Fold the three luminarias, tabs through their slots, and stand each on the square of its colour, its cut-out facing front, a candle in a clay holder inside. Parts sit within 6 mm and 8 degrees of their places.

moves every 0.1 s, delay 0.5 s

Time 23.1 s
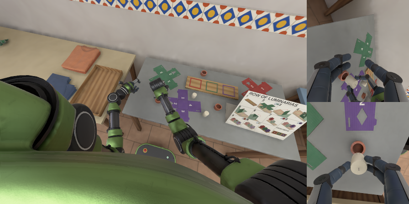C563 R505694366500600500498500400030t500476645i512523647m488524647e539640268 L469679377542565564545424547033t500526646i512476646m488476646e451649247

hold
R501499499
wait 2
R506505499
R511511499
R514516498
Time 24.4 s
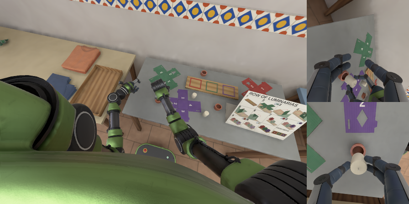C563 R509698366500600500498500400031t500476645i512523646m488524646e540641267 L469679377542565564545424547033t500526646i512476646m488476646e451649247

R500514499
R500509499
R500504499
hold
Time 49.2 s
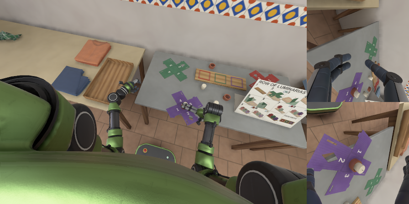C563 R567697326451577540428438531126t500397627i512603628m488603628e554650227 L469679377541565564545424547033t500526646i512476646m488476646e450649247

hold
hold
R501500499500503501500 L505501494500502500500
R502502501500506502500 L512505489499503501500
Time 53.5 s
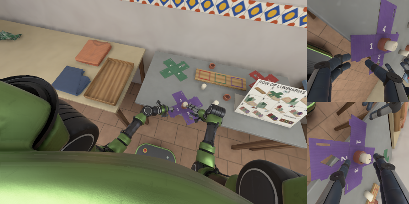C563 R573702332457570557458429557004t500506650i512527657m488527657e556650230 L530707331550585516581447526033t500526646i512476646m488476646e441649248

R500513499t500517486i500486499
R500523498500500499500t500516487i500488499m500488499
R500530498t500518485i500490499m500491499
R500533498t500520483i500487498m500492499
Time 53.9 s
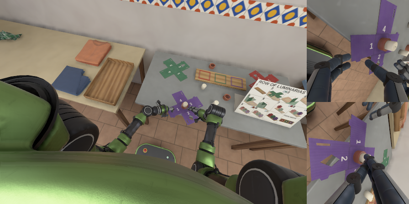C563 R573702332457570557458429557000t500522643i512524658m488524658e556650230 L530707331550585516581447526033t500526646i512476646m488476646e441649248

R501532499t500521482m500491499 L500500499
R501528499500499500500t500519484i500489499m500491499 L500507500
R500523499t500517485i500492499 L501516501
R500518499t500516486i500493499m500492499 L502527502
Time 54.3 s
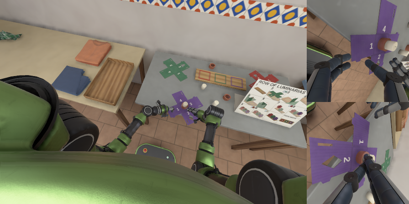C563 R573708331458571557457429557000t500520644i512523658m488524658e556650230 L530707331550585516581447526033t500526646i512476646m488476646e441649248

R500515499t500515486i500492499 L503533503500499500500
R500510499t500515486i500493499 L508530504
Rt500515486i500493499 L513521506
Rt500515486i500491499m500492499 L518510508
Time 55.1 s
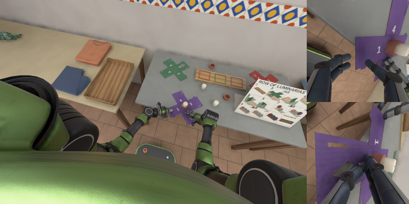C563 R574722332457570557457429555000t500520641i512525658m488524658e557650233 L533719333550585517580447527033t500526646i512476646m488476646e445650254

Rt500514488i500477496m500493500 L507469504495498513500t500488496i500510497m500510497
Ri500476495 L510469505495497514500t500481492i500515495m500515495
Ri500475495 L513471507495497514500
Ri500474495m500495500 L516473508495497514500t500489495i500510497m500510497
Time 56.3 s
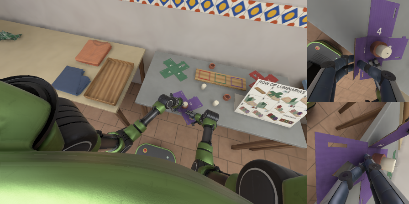C563 R574721332456569557457428555000t500520640i512523658m488525658e557650233 L548701340517598507591481536000t500506640i512491644m488491643e460649270

Rt500511491i500465489m500496500 L504497502t500501501i500500501
Rt500510491i500463488m500495500 Lt500502501m500500501
Rt500510492i500462487 Lt500502501i500499501m500499501
Ri500460487m500496500 L499500499t500499500i500501500m500501500
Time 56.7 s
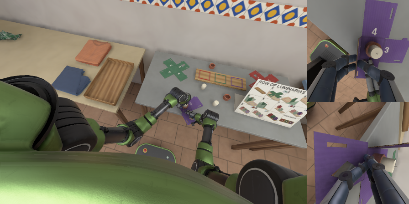C563 R573721332456569557458428555000t500521640i512522657m488525658e556650233 L556697343503600501592497539000t500506642i512491644m488491645e472645280

Ri500459486m500495500 Lt500491496i500508497m500508497
Ri500458485 Lt500481490i500516493m500516493
Ri500457485m500496499 Lt500478487i500519491m500519491
Rt500510492i500456485m500495499
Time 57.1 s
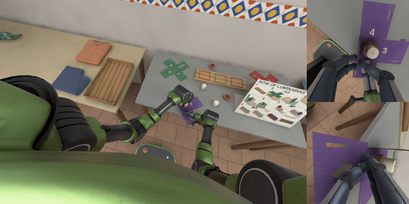C563 R574721332456569557458428555000t500521640i512521657m488525658e557650233 L557697344501600500592499539002t500509643i512490646m488490646e474644281

Ri500455484m500495499 Li500518491m500518491
Ri500455484m500492498
Ri500454483 L500502499
R500506497t500510491 L500503499
R500503498m500491499 L500504499
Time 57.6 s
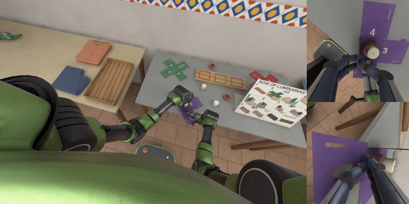C563 R574721332456569557458428555000t500521640i512521657m488525658e557650233 L557697344501600500592499539000t500506642i512492645m488492645e474644281

R499499499i500454483m500490499
R499496501m500493500 L500503499500500501500
R500494501t500511490i500455482m500493499 L500503499
R500490500i500458483m500495500
R501486497t500512489i500485496
R503487488i500500501
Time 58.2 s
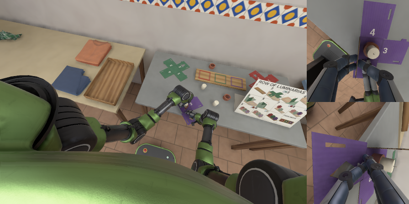C563 R574721332456569557458428555000t500520640i512519657m488521657e557650233 L557697344501600500592499539000t500505642i512492645m488492645e474644281

R507491477t500513490i500505502m500495499
R512496464i500503501m500496500
R517499454i500502500
R519500448t500512492m500494499
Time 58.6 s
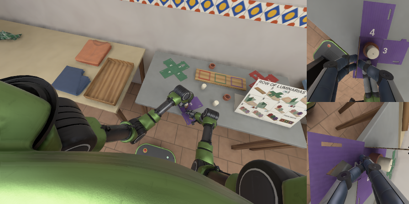C563 R573718333457570556457429556000t500517641i512508655m488520657e556650233 L557697344500600500592500539000t500505642i512492645m488492645e474644281

R520501446m500496500
R518503450t500512492
R514507457t500512492m500498500
R508515471t500511493i500499499m500495500
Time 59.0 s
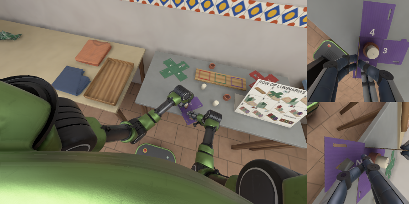C563 R575716326457571556457429556000t500518640i512516657m488521657e554650228 L557697343500600500592500539000t500505642i512492645m488492645e474644281

R502523483t500511493i500499499m500494499
R499526493t500511493i500499498m500493499
R498523497t500511493m500495500
R499515498m500497500
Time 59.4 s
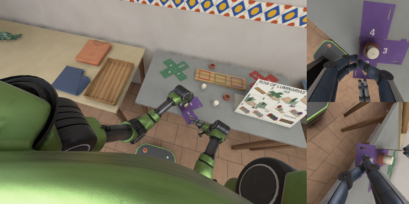C563 R583716307457571556457429556000t500519640i512519657m488523658e546649218 L557697344500600500592500539000t500505642i512492645m488492645e474644281

R499507499
Ri500498499m500495500
Rt500508493i500498500m500493500
hold
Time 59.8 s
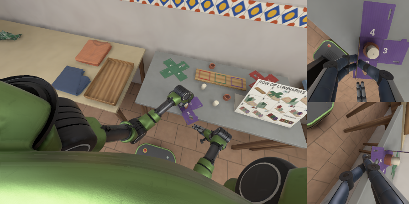C563 R584722301457571556457429556000t500521641i512520657m488523658e544649218 L557697344500600500592500539000t500505642i512492645m488492645e474644281

Rm500493499
R498500504t500508492i500498501m500494499 L499503499
R495500511m500495499 L500503499
R492499518t500509492i500498501 L501503499
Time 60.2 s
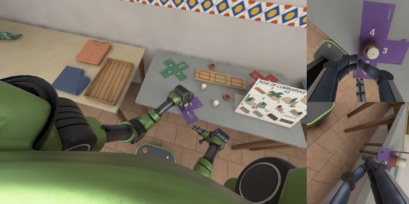C563 R584726301457571556457429556000t500523640i512518656m488527658e545649218 L557697344500600500592500539000t500505642i512492645m488492645e474644281

R490497522i500499500m500496499
R492491519500501500500m500496499 L500503499
R495480510t500510493i500499499
R498471505i500499499m500496499
R497466505m500494499
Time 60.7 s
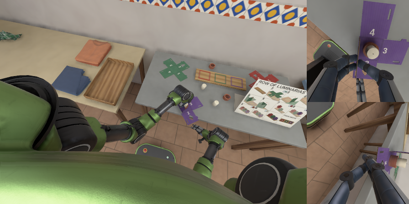C563 R583726303457571556457429556000t500522639i512519657m488524657e545649219 L557697344500600500592500539000t500505642i512492645m488492645e474644281

R495465509i500498499m500493499
R493465513t500509494i500498499m500494499 Lt500481489i500519490
R492467517i500497498m500495500 L499503498
R491470520i500498499m500494500
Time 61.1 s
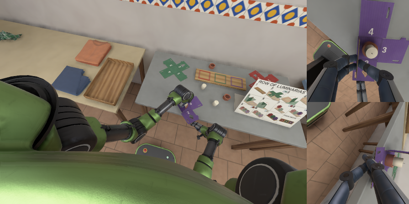C563 R581723308458571557458429557000t500522639i512519657m488522657e547649220 L557697344500600500592500539000t500505642i512492645m488493645e474644282

R490474521t500508493m500495500
R490480521i500497500
R492486516i500497501m500495500
Rt500508492m500495499
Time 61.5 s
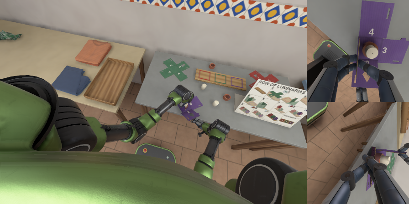C563 R579711312458571556457430557000t500524639i512519656m488523657e548649218 L557697344500600500592500539000t500505642i512492645m488493645e475644282

hold
hold
Ri500498500m500495499
Rt500509493i500498499
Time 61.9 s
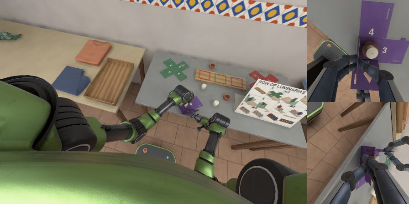C563 R576702319458571556457430557000t500524639i512519656m488525657e551650222 L557697344500600500592500539000t500505642i512492645m488493645e475644281

Rm500494499
Rm500495499
R499499501t500509494i500498499m500494499
R496497506t500509494i500498499m500495500
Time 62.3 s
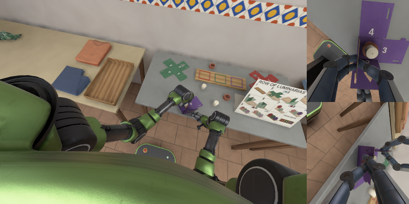C563 R576702320458571556457429557000t500523639i512519656m488523657e551650222 L557697344500600500592500539000t500505642i512492645m488493645e475644281

R493495512
R492494516m500493500
R492494516t500508493m500495500
R493495515i500497500
R493496513m500495499
R494497512t500508492i500497501
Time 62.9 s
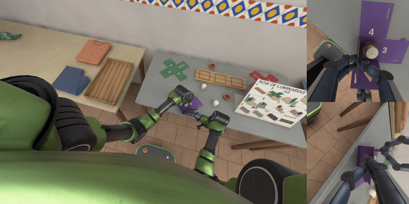C563 R575701321458571556457429557000t500524639i512519655m488524657e552650223 L557697344500600500592500539000t500505642i512492645m488493645e475644282

R494497511t500509492 L498503498
Ri500497500m500494499
Rm500495499
R504498498t500509493i500498499m500493499
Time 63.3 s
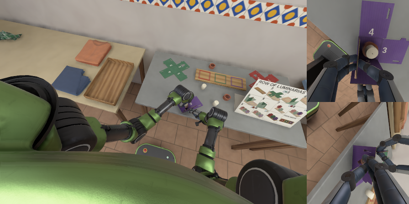C563 R573700326458571556457430557000t500524639i512519655m488525657e553650226 L557697344500600500592500539000t500505642i512492645m488493645e475644281

R510496492i500498499
R517493485i500498499m500494500
R521492479i500498499m500495500 L499503498
R521492480t500509494i500498499
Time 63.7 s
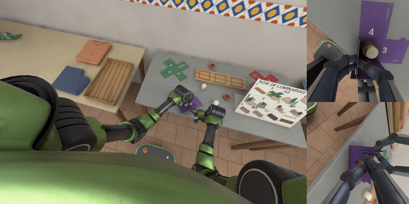C563 R571699330458571556457430557000t500523639i512520656m488522656e554650229 L557697344500600500592500539000t500505642i512492645m488493645e474644282

R517493483i500498499m500495499
R511495490m500495499
Rt500508493i500497500
Rm500494498
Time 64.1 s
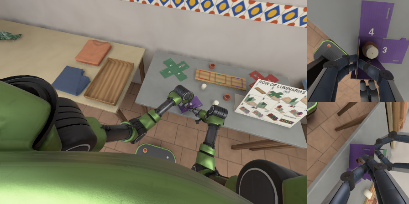C563 R574698328458571556457429557000t500524639i512519656m488523657e554650228 L557697344500600500592500539000t500505642i512492645m488493645e475644281

Rt500508493
Ri500497500m500493498
Rm500495499
R498499497500498500500i500497499m500495500
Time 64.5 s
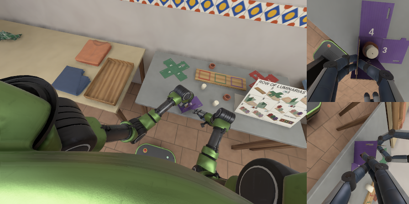C563 R580695322458571557458429557000t500525639i512520655m488525657e553650226 L557697344500600500592500539000t500505642i512492645m488493645e475644281

R497498492500495500500t500508494m500495500
R496496486500491500500 L499502498500501500500
R496495480500487500500i500497499 L499501499500502500500
R503496481500484500500i500497499m500494500 L499500500500505500500
R517500488500483500500t500508495 L499500501500510499500
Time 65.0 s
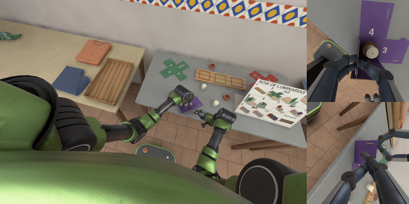C563 R581695322458571556457429557000t500525639i512520656m488523656e553650226 L557697344500600500592500539000t500505642i512492645m488493645e475644281

R533505499500483500500t500508494m500494500 L499500503500515499500
R546510508500484500500m500494500 L499500504500519499500
R554512514500485499500t500507493m500493499 L499500506500521500500
R558513517500486499500i500496500 L499500506500522500500
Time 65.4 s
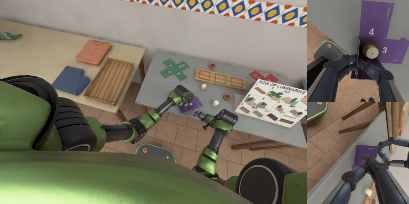C563 R580694317452571551451429552000t500525639i512520655m488524656e552650225 L557697344500600500592500538000t500505642i512492645m488493645e475644281

R557514517500487499500t500507493i500496501m500494499 L499500505500523500500
R555515516500487499500t500508492m500494498 L499500505500523500500
R547519514500489499500t500508493i500497500 L499500505500523500500
R535523513500492499500m500493498 L499500505500523499500
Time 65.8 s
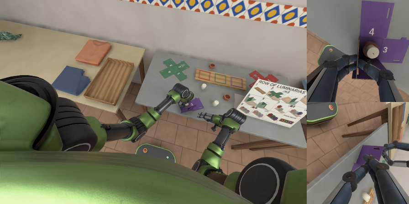C563 R591696317442570541443429541000t500526639i512520655m488526657e557650232 L557697345500600500598500522000t500505642i512492645m488493645e475644283

R521530510500495499500i500497499m500495499 L499500505500522499500
R510535508 L498500505500521500500
R503535506t500509494i500497499m500495500 L498500504500518500500
R500531505i500497499 L498500503500514500500
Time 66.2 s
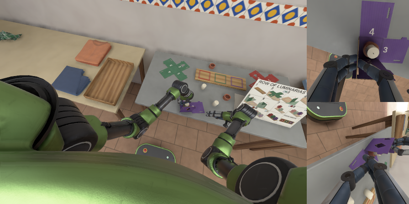C563 R610702322436570531437429531000t500524639i512520656m488523656e571647247 L557697347500600500600500495000t500505642i512492645m488493645e476642287

R499522503t500508494m500495500 L499501502500509500500
R499511502t500508494i500497499m500495500 L499503501
Ri500497498m500494500 L498504500499502499500
Rt500507495m500492499 L495504501498501497500
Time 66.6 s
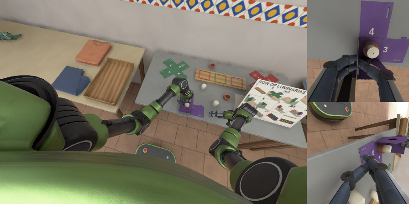C563 R617714326434570527435429527000t500525638i512520656m488523656e582642256 L557697349500600501595500468000t500505642i512492645m488493645e479639292

Rt500507494i500497499m500493499 L493504501498500495500
Ri500497500m500494499 L492504502497500494500
Rm500493499 L492504502497500493500
Rt500507493i500496501 L491504502497500493500
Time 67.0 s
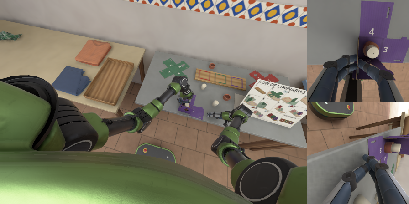C563 R618719327435571527435429527000t500525639i512520655m488525656e584641258 L557697349500600501592500460000t500505642i512492645m488493645e481638293

Rm500494499 L492504502497499493500
L492504502497499493500
Ri500497499
Rt500508494m500495499 L495504500498500497500
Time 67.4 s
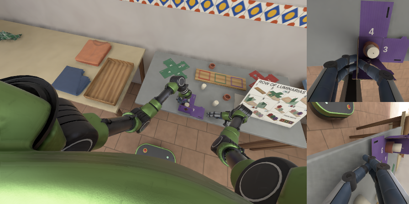C563 R618720327435571527434429527000t500526638i512520654m488525656e584641259 L555697350507600498591493460000t500505642i512492645m488493644e478639294

hold
Ri500497499m500495498
Rm500495499 L498504499500500500500t500481490i500520489m500518491
Ri500497499
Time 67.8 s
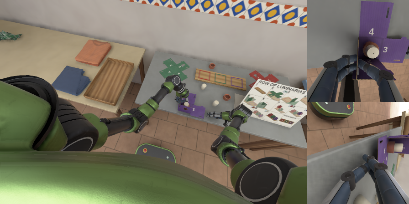C563 R618719327435571527434429527000t500524638i512520656m488523656e584641258 L553697351514599495591485460000t500505642i512492645m488493644e476640293

R498499500t500508495
R492500504500499500500i500497499
R484500508m500494500
R476499512500498500500t500506494i500496500
R473496514500498500500t500506494m500494500
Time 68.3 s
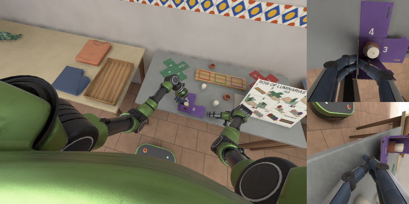C563 R618719327435571527434429527000t500525638i512520655m488524655e584641258 L553697351516599494590483460000t500506642i512492645m488493644e475640294

R475487512500498500500
R481477509 L499503498
R483470507 L501503497501500502500
R482468506 L503503496502500504500
